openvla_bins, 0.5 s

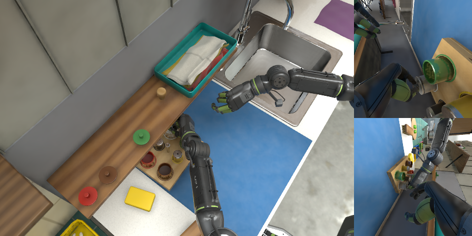R 161 -63 1017, -61 -7 79, -58 71 -39, 43, tips 15 18 125, 24 75 125, 6 76 125, -10 40 66, -21 39 60. L -18 33 1059, -71 -1 71, -44 78 -44, 0, tips 18 -37 123, 17 -57 125, 7 -45 63, -10 -43 56, -22 -42 51. Base. Camera 1038, 0 -48 -88

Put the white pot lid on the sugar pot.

128 128 128 128 128 128 114 128 128 128 128 128 128 128 128 128 128 128 128 128 128 128 128 131 132 128 128 128 0 128 129 128 128 127 128 128 128 128 128 128 128 128 128 128 128 128 128
